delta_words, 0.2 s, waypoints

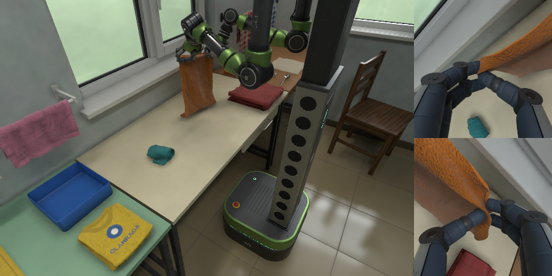R -12 497 1382, -58 71 40, -4 -52 85, 0, tips 0 -6 140, 12 11 146, -12 12 146. L -140 456 1199, -59 69 41, 81 51 30, 0, tips 0 2 141, 12 -8 145, -12 -2 143. Base. Camera 979, -2 62 78, 100 3 0

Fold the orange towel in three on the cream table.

R left 40 up 60 away 20 tipaway 5 tipleft 6 close 1t500516492i500483492m500482492 L left 40 up 60 away 20 tipaway 5 tipleft 6t500484490i500518491m500511494 B500500500
